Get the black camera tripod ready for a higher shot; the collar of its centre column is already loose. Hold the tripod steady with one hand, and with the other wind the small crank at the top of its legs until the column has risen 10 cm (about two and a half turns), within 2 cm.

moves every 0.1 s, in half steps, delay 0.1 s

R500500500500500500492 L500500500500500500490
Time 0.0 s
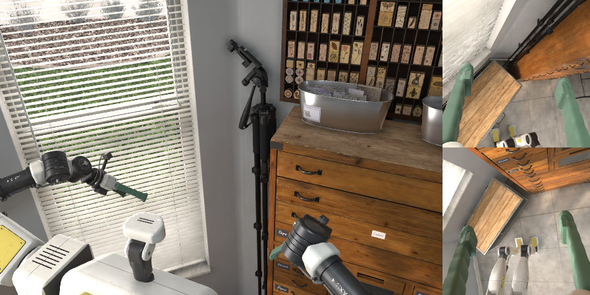C532 R544733455497590543588524458124e575676352 L408739552559573535573470439124e296691491

R501502503507496505500 L502500501504502495500
R504508508516488510485 L504498501509504486480
R506512513522484516500 L506498502514506479500
R505514515527482520500e550616471 L508496503519506477500e464606500
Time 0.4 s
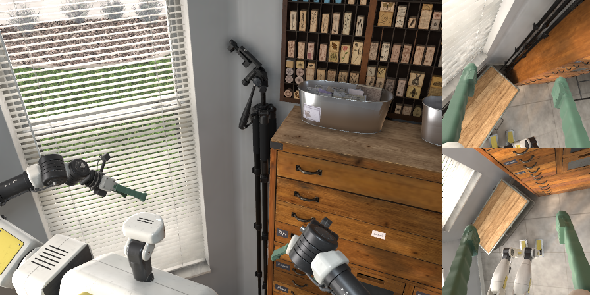C532 R544734456487585551588533467109e582689349 L408739553566565537569468435104e291702491

R505512517529480519500e543628473 L509496503519506475500e471618505
R500512517528482518492e543636492 L512496502517506476490
R497512520526484517500e538636513 L512496502516506478500
R495512521524486515500 L513496507515506480500
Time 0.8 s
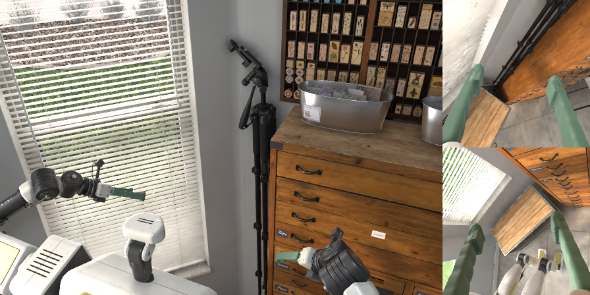C532 R545737460468569564585551488101e591718347 L410738553578547541560466427094e288731494

R492512523523486514500 L513496505515506482500e516616514
R490514522524486517493e513638543 L513496505515504480491e515598499
R483514530531484521500e496642530 L520488505519506475500e515600488
R475516542536480525500e478638514 L525486507525506471500e521606482
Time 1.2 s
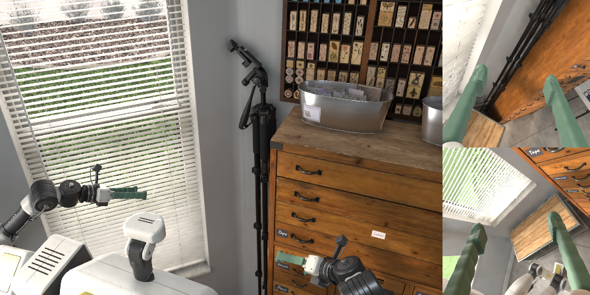C532 R542740465452550572578562509094e594749355 L414736554586529542551466421085e291755495

R461518558541482527492e467626510 L538480511528506468490
R443520578543486528500e463626527 L555470517532504464500
R432520591540492525492e464620555 L569464520533502467488
R426514597533498520500e468602578 L579460523528500474500e580578543
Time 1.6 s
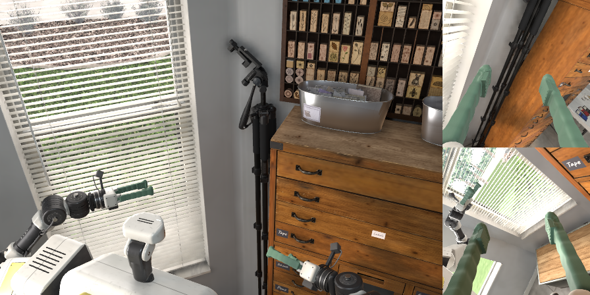C532 R533744478437521575564568534084e589769358 L423732557590502543541473413072e297771494

R426510595523504512492e469584593 L582458525521498482488e589554561
R430508592516510508500 L581460522516494491500e590532570
R432504591511516504492 L578460519512492496488e598522572
R433502595507520498500 L580460520508492501500e605510575
